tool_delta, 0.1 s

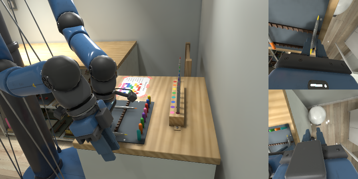R -89 360 351, 33 94 -7, -22 0 -97, 24. L -135 428 526, -12 99 3, -22 0 -98, 22. Base. Camera 1273, -4 48 88, 100 9 0

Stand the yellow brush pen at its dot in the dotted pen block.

R500500500 L503500519 B500500500
